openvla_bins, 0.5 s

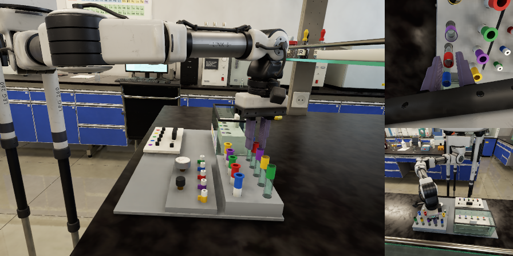R 153 37 573, -4 95 31, -95 5 -29, 24. Base. Camera 302, 4 -95 -30

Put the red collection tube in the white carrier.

127 130 129 128 128 128 27 128 128 128
